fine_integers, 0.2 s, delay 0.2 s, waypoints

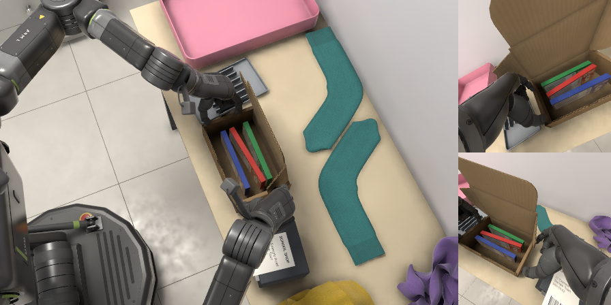R 596 -48 132, -15 41 -90, 97 24 -5, 41, tips 15 9 125, 14 85 125, 6 43 75, -10 40 66, -21 39 60. L 564 182 86, 4 -25 -97, -99 -13 -1, 40, tips 14 -9 124, 15 -84 126, 7 -43 74, -10 -40 66, -21 -39 59. Base. Camera 456 -319 1206, 8 34 -94, 97 -24 0
59578,-4757,13193,-16946,-21472,-3326,4080,1539,859,12464,1416,8536,12507,623,4343,7466,-962,3979,6639,-2075,3903,5973,56421,18214,8613,22314,-19544,2878,4011,1447,-874,12438,1466,-8448,12592,659,-4323,7379,-957,-3987,6569,-2131,-3867,5927,0,0,0

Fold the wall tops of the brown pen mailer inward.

59204,-2636,10617,-18359,-21810,-2875,3994,1535,871,12465,1539,8175,12576,598,4340,7368,-978,4018,6614,-2131,3902,5973,56281,18262,6504,22343,-19406,2489,2504,1567,-2353,12315,1582,-7261,12445,659,-4323,7129,-957,-4037,6319,-2081,-3917,5677,0,77,-2
